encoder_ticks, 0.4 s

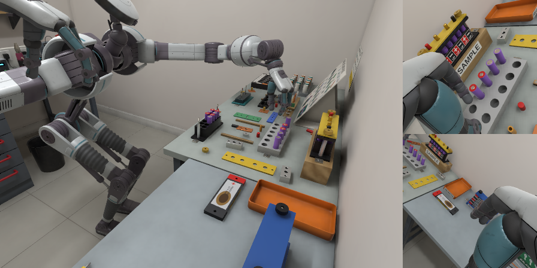R joints 147 111 -54 126 -73 102 -162, 341 -542 1161, 1 0 -100, 100 1 1, 119, tips 21 -14 152, 30 130 154, 6 130 155. L joints 122 30 -76 85 83 -64 3, 874 -9 915, 0 0 -100, -63 77 0, 17, tips 21 -32 153, 23 -85 155, 9 -54 93. Torso joints 269. Base. Camera 733 -971 1296, -16 86 -49, 98 20 2
3720,3316,1435,3482,1223,3211,205,119,21,-14,152,30,130,154,6,130,155,3440,2391,1183,3012,2996,1314,2085,17,21,-32,153,23,-85,155,9,-54,93,269,0,0,2048

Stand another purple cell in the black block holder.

3721,3316,1436,3482,1224,3212,205,119,21,-14,152,30,130,154,6,130,155,3430,2337,1215,2850,3066,1297,1875,17,21,-32,153,23,-84,155,9,-54,92,269,0,0,2048
